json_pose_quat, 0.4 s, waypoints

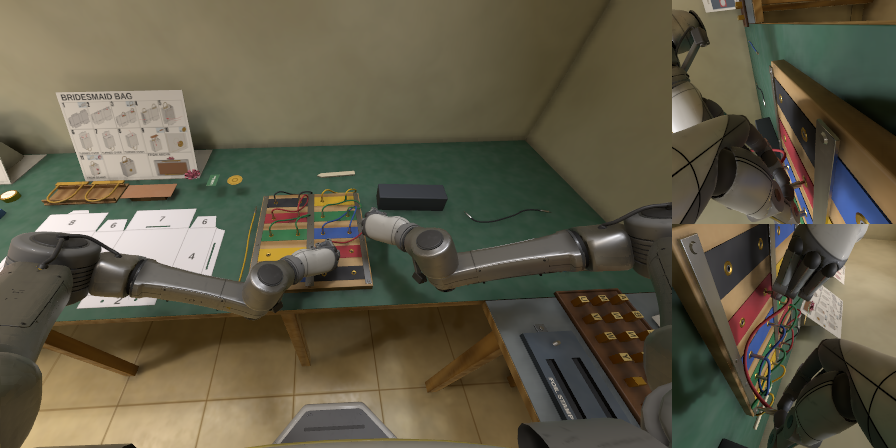R 607 -142 101, 85 -21 -49, 24 97 0, 0, tips 18 42 122, 19 58 125, 7 48 68, -11 47 60. L 556 18 46, 87 -1 -49, 1 100 0, 0, tips 19 -44 123, 19 -60 124, 7 -48 68, -11 -47 61. Base. Head -2 49. Camera 134 -4 628, 66 -3 -75, -4 -100 0
{"right": {"position": [0.607, -0.142, 0.101], "rotation": [0.503, 0.104, 0.856, -0.060], "gripper": 0.000, "thumb": [0.018, 0.042, 0.122], "index": [0.019, 0.058, 0.125], "middle": [0.007, 0.048, 0.068], "ring": [-0.011, 0.047, 0.060]}, "left": {"position": [0.556, 0.018, 0.046], "rotation": [0.506, 0.004, 0.862, -0.001], "gripper": 0.000, "thumb": [0.019, -0.044, 0.123], "index": [0.019, -0.060, 0.124], "middle": [0.007, -0.048, 0.068], "ring": [-0.011, -0.047, 0.061]}, "base": [0.000, 0.000, 0.000], "head": [-0.040, 0.848]}

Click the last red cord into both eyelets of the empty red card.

{"right": {"thumb": [0.022, 0.052, 0.118], "index": [0.021, 0.050, 0.120], "ring": [-0.011, 0.047, 0.061]}, "left": {"position": [0.558, 0.017, 0.041], "rotation": [0.506, 0.005, 0.863, -0.001], "thumb": [0.024, -0.065, 0.112], "index": [0.023, -0.042, 0.114], "middle": [0.007, -0.049, 0.068], "ring": [-0.011, -0.046, 0.061]}}
